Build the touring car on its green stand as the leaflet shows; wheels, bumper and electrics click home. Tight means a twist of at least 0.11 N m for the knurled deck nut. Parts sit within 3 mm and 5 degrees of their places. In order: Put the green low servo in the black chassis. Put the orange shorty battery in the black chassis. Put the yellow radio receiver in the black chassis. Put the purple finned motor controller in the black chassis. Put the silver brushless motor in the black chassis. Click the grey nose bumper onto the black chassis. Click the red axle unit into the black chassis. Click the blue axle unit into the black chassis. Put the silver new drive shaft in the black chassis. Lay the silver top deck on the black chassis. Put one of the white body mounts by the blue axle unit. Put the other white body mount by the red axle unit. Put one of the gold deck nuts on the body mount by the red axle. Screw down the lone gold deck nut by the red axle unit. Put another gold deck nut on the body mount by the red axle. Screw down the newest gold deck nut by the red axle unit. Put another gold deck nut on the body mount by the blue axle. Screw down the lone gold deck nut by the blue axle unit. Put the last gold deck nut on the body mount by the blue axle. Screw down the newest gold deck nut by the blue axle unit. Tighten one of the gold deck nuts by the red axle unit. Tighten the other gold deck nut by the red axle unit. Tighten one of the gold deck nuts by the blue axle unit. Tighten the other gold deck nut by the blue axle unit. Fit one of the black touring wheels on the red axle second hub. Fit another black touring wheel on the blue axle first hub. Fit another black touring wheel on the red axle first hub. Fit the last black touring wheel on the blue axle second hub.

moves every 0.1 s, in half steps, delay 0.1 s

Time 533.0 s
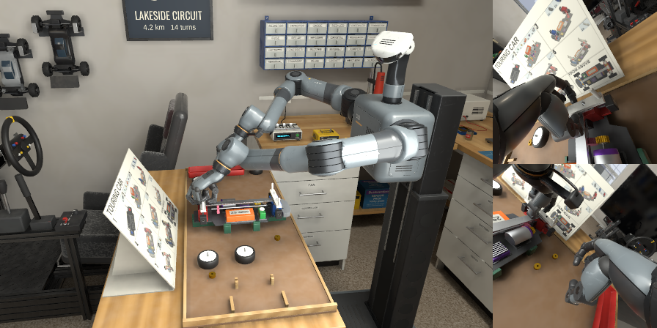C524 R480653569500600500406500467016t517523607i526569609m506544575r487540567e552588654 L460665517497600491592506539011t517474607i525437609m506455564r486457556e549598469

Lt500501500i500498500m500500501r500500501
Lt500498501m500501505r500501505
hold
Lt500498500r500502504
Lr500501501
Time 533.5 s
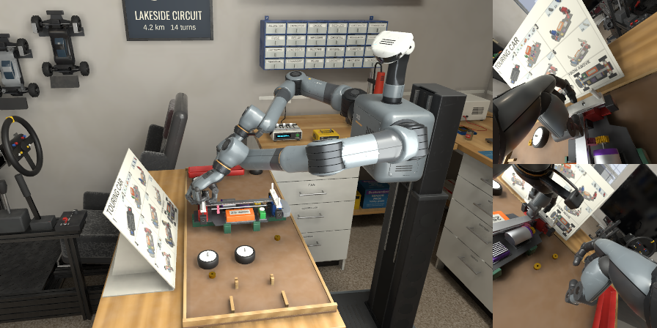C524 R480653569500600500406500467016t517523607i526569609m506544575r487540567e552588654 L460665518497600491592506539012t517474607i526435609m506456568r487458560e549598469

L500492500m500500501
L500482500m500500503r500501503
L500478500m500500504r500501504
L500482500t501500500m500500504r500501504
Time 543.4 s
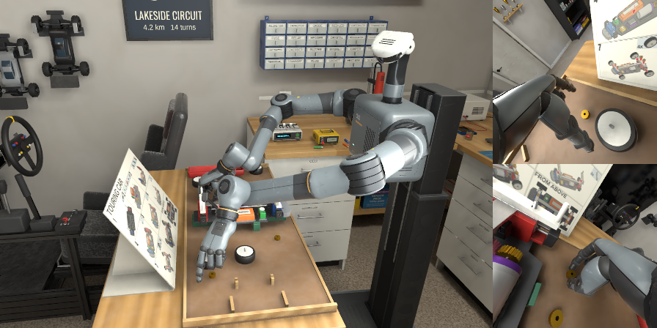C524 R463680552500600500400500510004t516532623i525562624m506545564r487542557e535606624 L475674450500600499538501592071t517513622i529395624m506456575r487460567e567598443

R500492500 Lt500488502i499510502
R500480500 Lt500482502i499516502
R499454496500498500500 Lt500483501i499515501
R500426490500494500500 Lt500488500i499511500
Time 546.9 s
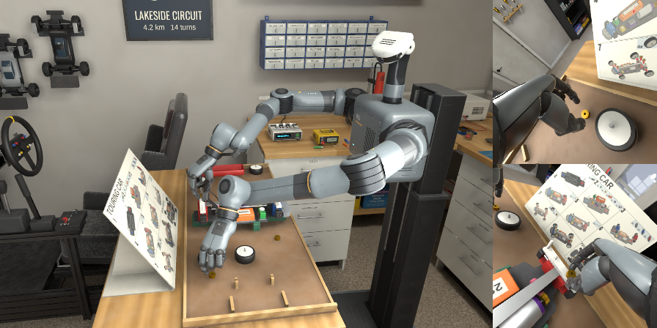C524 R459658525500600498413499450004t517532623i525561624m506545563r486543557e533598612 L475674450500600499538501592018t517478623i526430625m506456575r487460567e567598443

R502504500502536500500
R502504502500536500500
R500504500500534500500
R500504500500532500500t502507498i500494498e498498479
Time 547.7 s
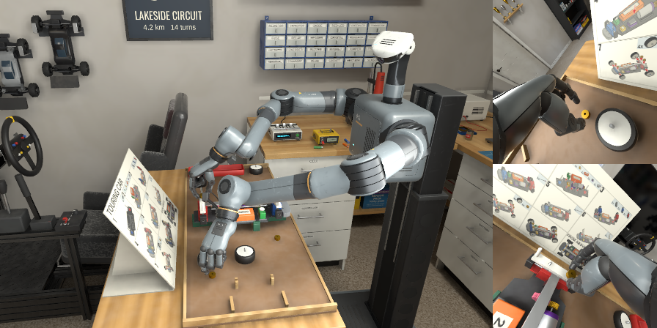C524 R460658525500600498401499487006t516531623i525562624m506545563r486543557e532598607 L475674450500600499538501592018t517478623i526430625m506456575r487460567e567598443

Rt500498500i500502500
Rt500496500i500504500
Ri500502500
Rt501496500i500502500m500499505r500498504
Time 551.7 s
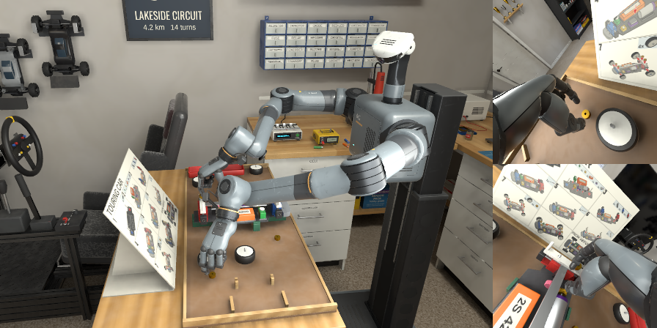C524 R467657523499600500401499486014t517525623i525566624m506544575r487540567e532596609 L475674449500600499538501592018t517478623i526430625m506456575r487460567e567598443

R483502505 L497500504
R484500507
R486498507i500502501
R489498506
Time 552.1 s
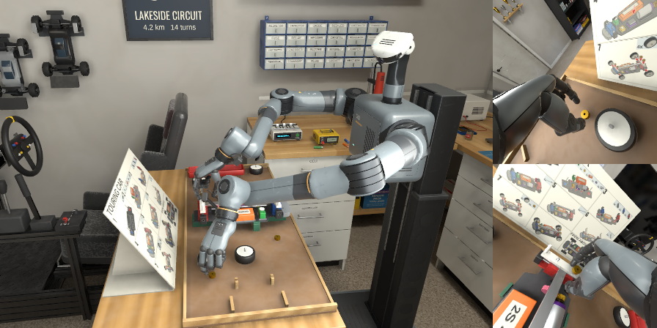C524 R464658524499600500401499487018t517525623i526574625m506544575r487540567e532597608 L475674450500600499538501592018t517478623i526430625m506456575r487460567e567598443

R493500505i500497500 L502500498
R493500505i500495499
R494500509i500494499
R496500511i500495499
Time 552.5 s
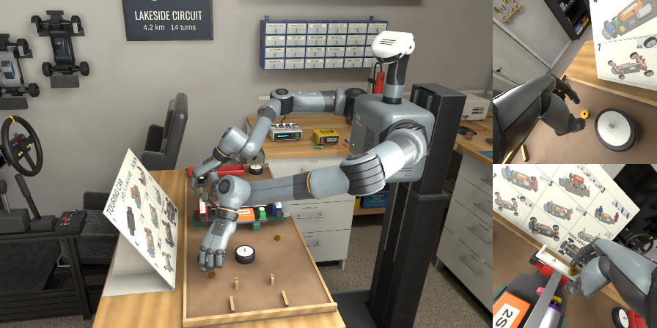C524 R462658525499600500401499487017t517524623i526572626m506544575r487540567e532597608 L475674450500600499538501592018t517478623i526430625m506456575r487460567e567598443

R498498512i500495499
R502498513i500495499
R504500513i500495499
R506500511i500494499
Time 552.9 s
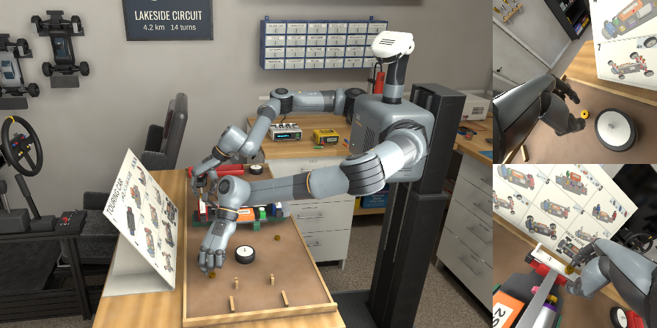C524 R462657527499600500401499487016t517524623i526570625m506544575r487540567e532597610 L475674450501600499538501592018t517478623i526430625m506456575r487460567e567598443

R508500510
R511500508
R513500507i500494499
R514500503
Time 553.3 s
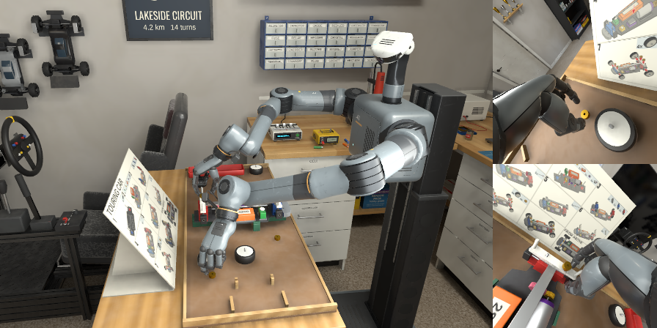C524 R463658529499600500401499487015t517524623i526569625m506544575r487540567e533597612 L475674450501600499538501592018t517478623i526430625m506456575r487460567e567598443

R514498501
R517498497
R515498497
R513500495
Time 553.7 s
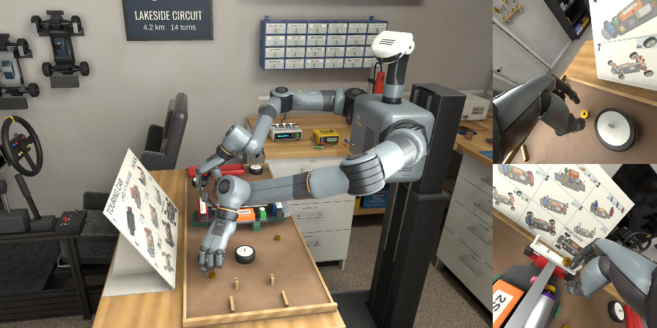C524 R465658530499600500401499487014t517524623i525566625m506544575r487540567e533597614 L475674450501600499538501592018t517478623i526430625m506456575r487460567e567598443

R512500492
R513500488i500499500
R511500486i500501500
R507500483i500502500
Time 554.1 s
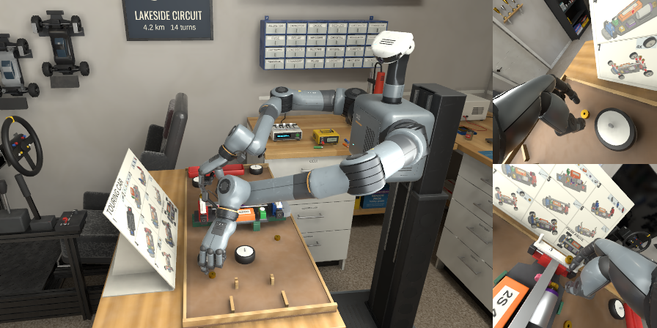C524 R467658529499600500401499487012t517524623i525563624m506544575r487540567e533597615 L475674450500600499538501592018t517478623i526430625m506456575r487460567e567598443

R505500485i500504501
R501500484i501506501
R499500485i501507501
R497502485i501508501
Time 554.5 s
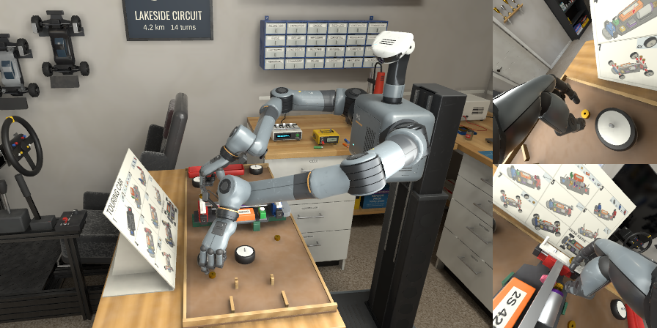C524 R468657527499600500401499487012t517525623i525563624m506544575r487540567e533597613 L475674450500600499538501592018t517478623i526430625m506456575r487460567e567598443

R495502487i501508502
R490502490i501509502 L498500500
R487502491i501509502e499494485
R487502495i501509502
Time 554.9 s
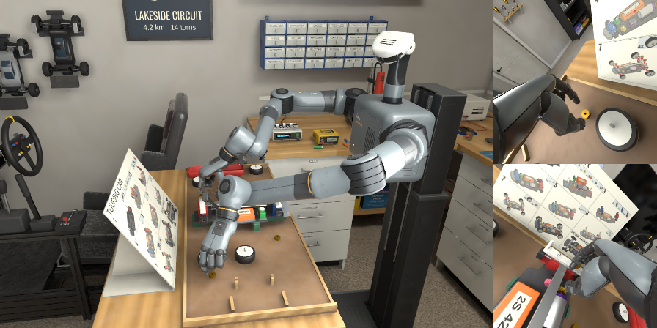C524 R468657523499600500401499486013t517525623i525566624m506544575r487540567e532597609 L475673450500600499538501592018t517478623i526430625m506456575r487460567e567598443

R486502497i501509502
R483502503
R485500505
R486500507i500502500 L500500502
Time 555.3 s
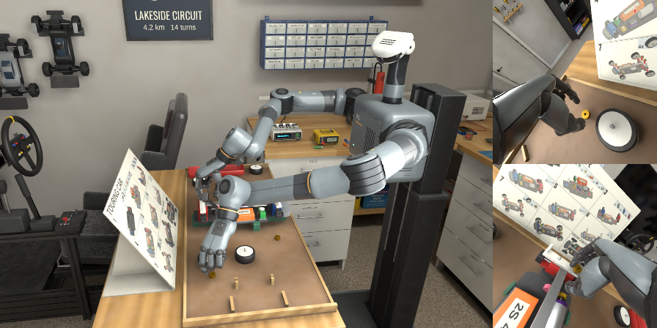C524 R465658523499600500401499486017t517525623i526573626m506544575r487540567e532597608 L475674450500600499538501592018t517478623i526430625m506456575r487460567e567598443

R489500506i500499499
R491500504i500496499
R493498505i500495499
R494498507i500495499
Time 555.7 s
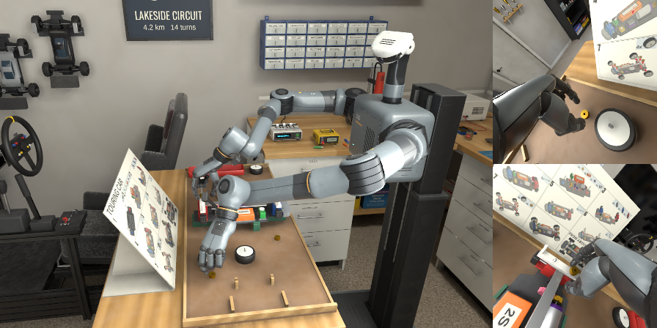C524 R463658524499600500401499487017t517524623i526572625m506544575r487540567e532597608 L475674450500600499538501592018t517478623i526430625m506456575r487460567e567598443

R494500511i500495499
R496500511
Ri500495499 L502498500
hold
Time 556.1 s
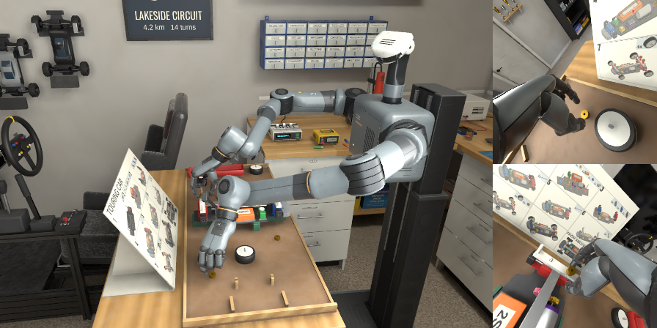C524 R461658526499600500401499487016t517524623i526570625m506544575r487540567e532597608 L475674450501600499538501592018t517478623i526430625m506456575r487460567e567598443

hold
Ri500495499
hold
hold
R503498505i500495500
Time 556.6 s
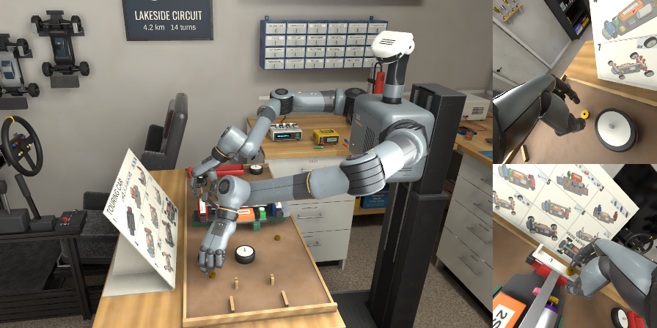C524 R461658526499600500401499487015t517524623i526569625m506544575r487540567e532597609 L475674450501600499538501592018t517478623i526430625m506456575r487460567e567598443

R504498509i500494500
R505500513
R508500512
R508500510
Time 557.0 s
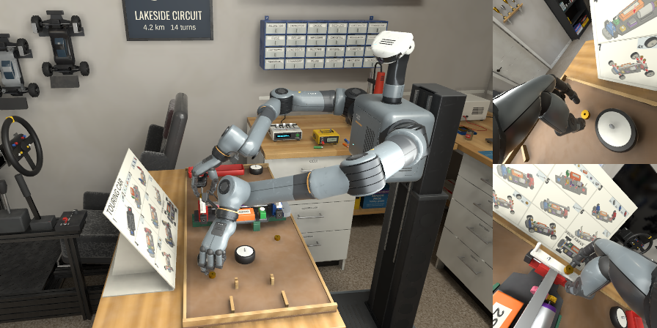C524 R462658528499600500401499487015t517524623i526569626m506544575r487540567e533597611 L475674450501600499538501592018t517478623i526430625m506456575r487460567e567598443

R511500508i499493498
R513500507
R516500503
R516498499
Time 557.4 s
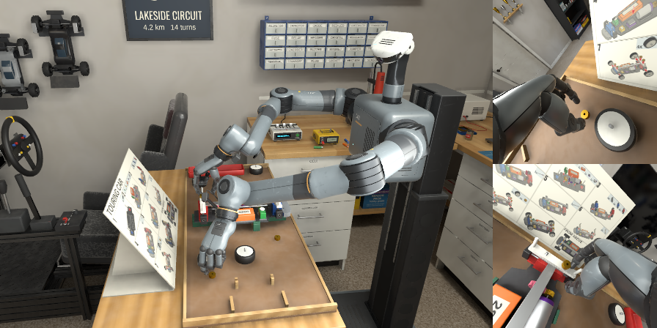C524 R463658530499600500401499487014t517524623i525567625m506544575r487540567e533597613 L475674450501600499538501592018t517478623i526430625m506456575r487460567e567598443

R515498497
R513498496
R513498495i500499499
R514500491
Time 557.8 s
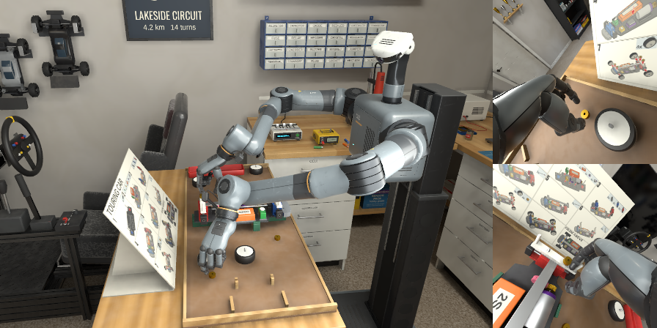C524 R466658530499600500401499487013t517524623i525564624m506544575r487540567e533597614 L475674450501600499538501592018t517478623i526430625m506456575r487460567e567598443

R513500488i500501500
R511500486i500503501
R507500483i500504501
R506500483i501505501
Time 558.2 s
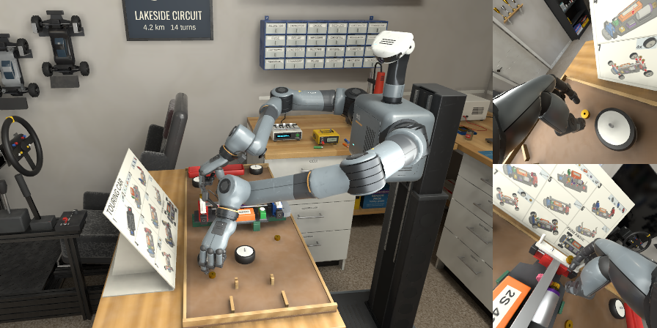C524 R468658528499600500401499487012t517525623i525563624m506544575r487540567e533597614 L475673450500600499538501592018t517478623i526430625m506456575r487460567e567598443

R501500484i501506501
R499500485i501507501
R495502485i501508502
R493502486i501509502
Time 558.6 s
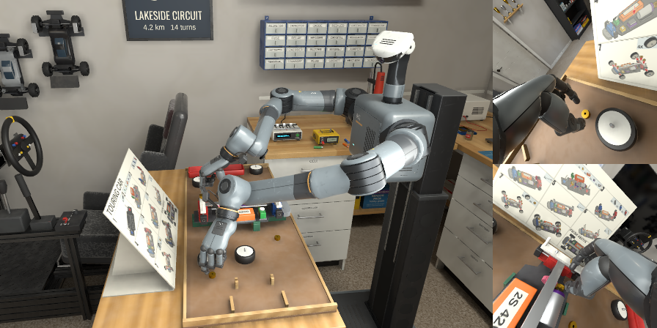C524 R468657526499600500401499487012t517525623i525564623m506544575r487540567e533597612 L475673450500600499538501592018t517478623i526430625m506456575r487460567e567598443

R490502490e497494485
R487502493i501509502
R487502495i501509502
R486502499i501510502 L498502502
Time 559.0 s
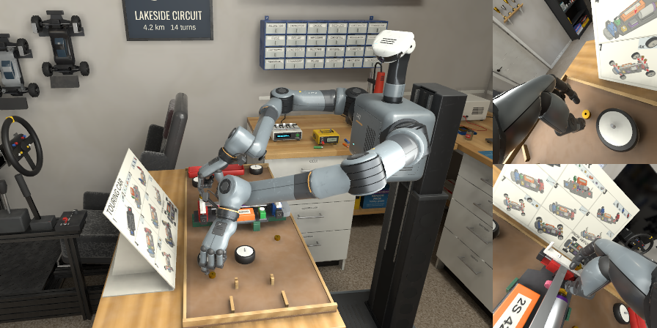C524 R467657523499600500401499486014t517525623i525566625m506544575r487540567e532596609 L476673449500600499538501592018t517478623i526430625m506456575r487460567e567598443

R483502503
R485500505 L497500504
R489500506i500501500
R491498504i500498499
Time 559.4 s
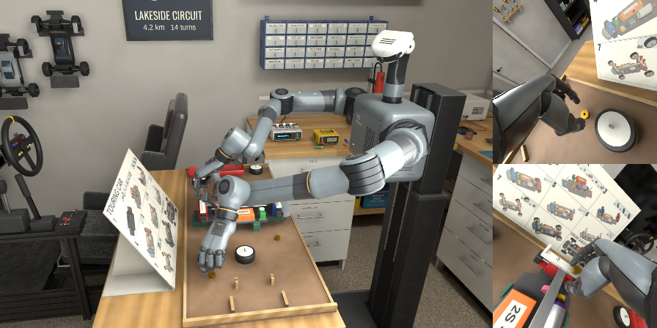C524 R464658524499600500401499487018t517525623i526575626m506544575r487540567e532597608 L475674450501600499538501592018t517478623i526430625m506456575r487460567e567598444

R491500502i500495499 L502498498
R493500505i500494499
R494500509i500494499
R496500511i500495499
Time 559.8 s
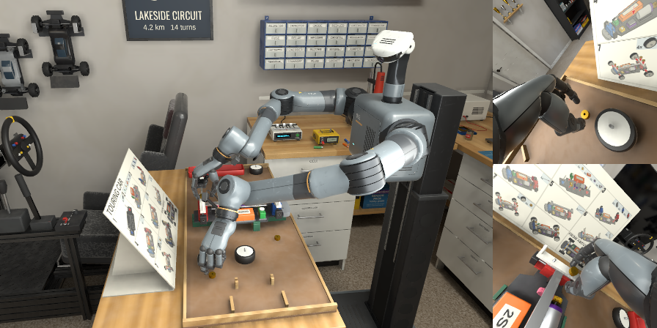C524 R462658525499600500401499487016t517524623i526571625m506544575r487540567e532597608 L475674450500600499538501592018t517478623i526430625m506456575r487460567e567598443

R497500514i500495499
R499498514
R501498515i500495499
R505500513i500494499
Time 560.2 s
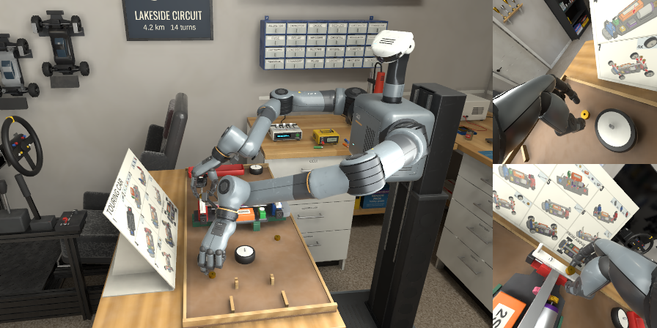C524 R461658527499600500401499487016t517524623i526570625m506544575r487540567e532597609 L475674450501600499538501592018t517478623i526430625m506456575r487460567e567598443

R508500512
R510500510i499493499
R511498508
R514498503
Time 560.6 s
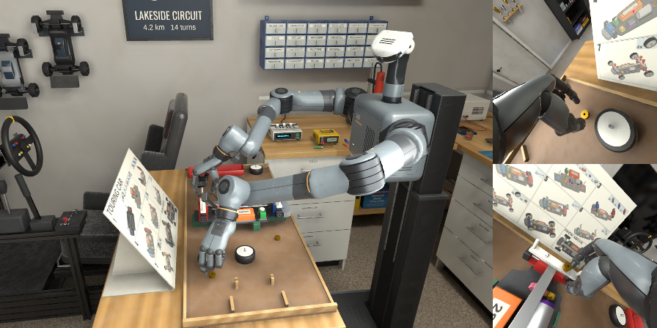C524 R462658529499600500401499487015t517524623i526569625m506544575r487540567e533597612 L475674450501600499538501592018t517478623i526430625m506456575r487460567e567598443

R516498501
R516500499
R515500497
R515498495
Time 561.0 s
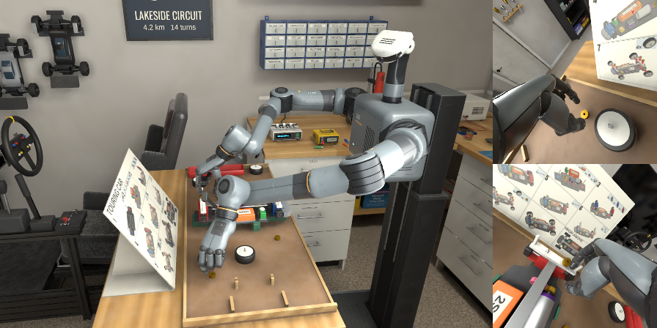C524 R465658530499600500401499487014t517524623i525566625m506544575r487540567e533597614 L475674450501600499538501592018t517478623i526430625m506456575r487460567e567598443

R514498493
R512500490i500499499
R511500486i500501500
R509500486i500503500
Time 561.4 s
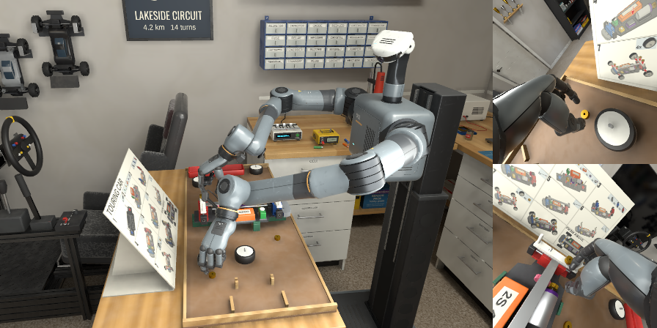C524 R467658529499600500401499487012t517524623i525563624m506544575r487540567e533597614 L475673450500600499538501592018t517478623i526430625m506456575r487460567e567598443

R507500483i500504501
R503500484i501506501
R501502484i501507502
R497502485i501508502e499492485
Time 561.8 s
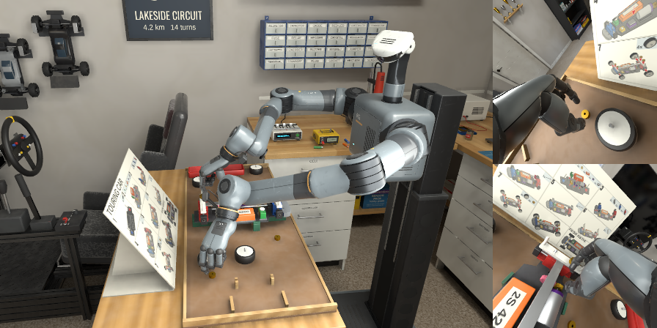C524 R468657527499600500401499487012t517525623i525563623m506544575r487540567e533597613 L475673450500600499538501592018t517478623i526430625m506456575r487460567e567598443

R495502487i501508502e497494485
R492502490i501509502
R489502492i501509502
R487502493i501509501
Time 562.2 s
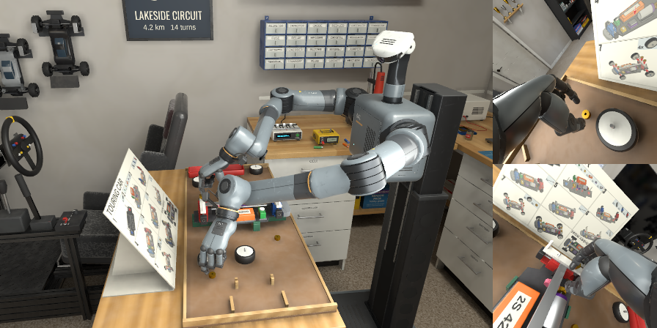C524 R468657524499600500401499486013t517525623i525565625m506544575r487540567e532596610 L475673450500600499538501592018t517478623i526430625m506456575r487460567e567598443

R486502497i501509501
R485502501
R485500503 L498500502
R487500505
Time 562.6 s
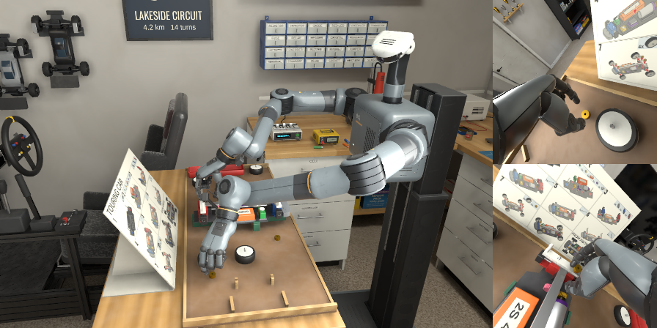C524 R465658523499600500401499486017t517525623i526573625m506544575r487540567e532597608 L475674449500600499538501592018t517478623i526430625m506456575r487460567e567598443

R489500506i500500501
R491500504i500497500 L502500500
R493498505i500494499
R493500507
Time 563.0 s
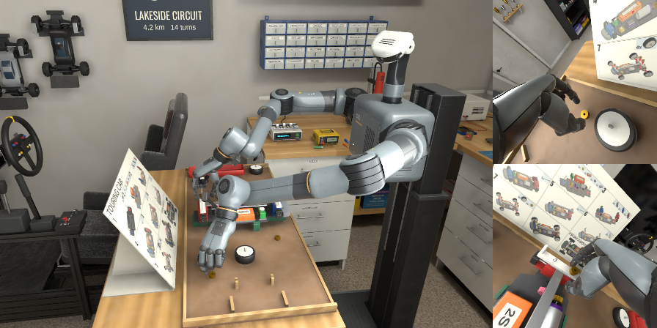C524 R463658524499600500401499487017t517524623i526572626m506544575r487540567e532597608 L475674450500600499538501592018t517478623i526430625m506456575r487460567e567598443

R494500509i500495499
R496500511i500496499
R500498510i500496499
R501498504i500495499
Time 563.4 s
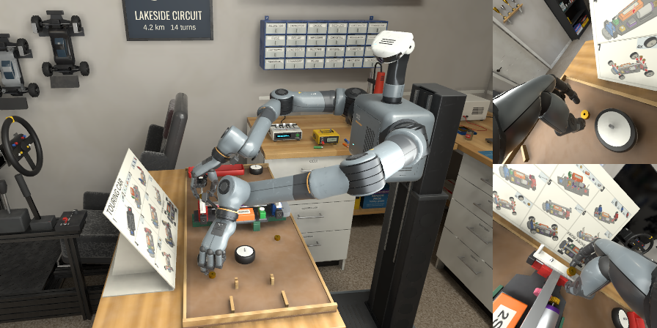C524 R461658526499600500401499487016t517524623i526570625m506544575r487540567e532597608 L475674450501600499538501592018t517478623i526430625m506456575r487460567e567598443

hold
hold
Ri500495499
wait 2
R503500505i500494499
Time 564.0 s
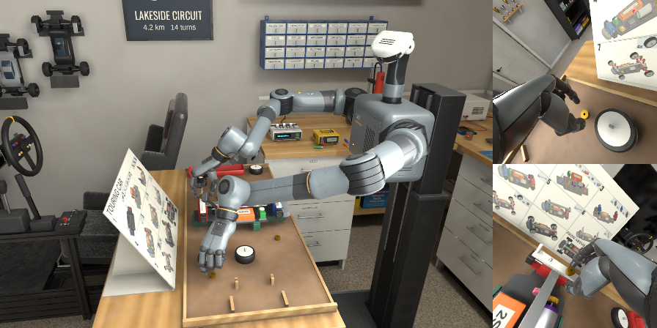C524 R461658526499600500401499487015t517524623i526569625m506544575r487540567e532597609 L475674450501600499538501592018t517478623i526430625m506456575r487460567e567598443

R504500509
R506498511
R508498512
R510500510
